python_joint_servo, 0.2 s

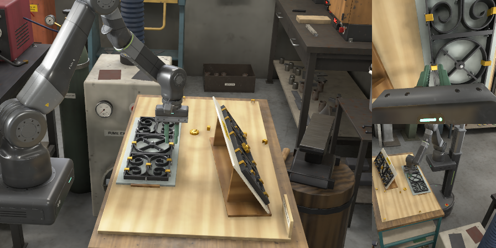R joints -40 45 89 -5 49 -46, 483 256 52, 0 -9 -100, -100 0 0, 20. Torso joints 501. Base. Camera 577 -1251 858, -3 90 -44, 100 4 3
arm.servo_j([-0.706, 0.793, 1.552, -0.090, 0.852, -0.804])
arm.gripper.move(0.020)
torso.move(0.501)
base.move(0.000, 0.000, 0.000)

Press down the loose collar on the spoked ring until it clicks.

arm.servo_j([-0.681, 0.773, 1.563, -0.020, 0.812, -0.877])
